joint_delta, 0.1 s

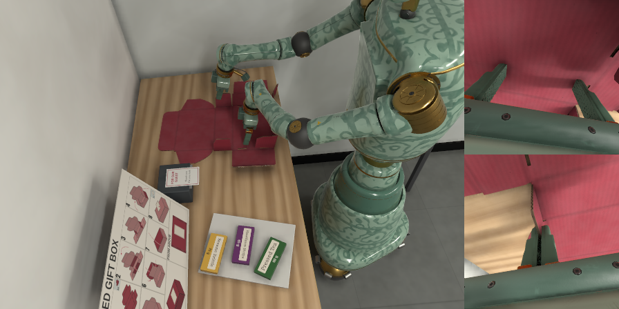R joints 51 15 -31 66 59 -104 49, 620 -218 66, 27 0 -96, -6 100 -1, 2. L joints 63 -6 -82 58 72 -93 98, 507 -63 17, 22 1 -98, -6 100 0, 100. Torso joints 357. Base. Camera 414 914 1099, 10 -62 -78, -99 -6 -8

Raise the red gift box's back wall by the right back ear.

R481512502541494503510498 L495496497487496511491501 B500500500
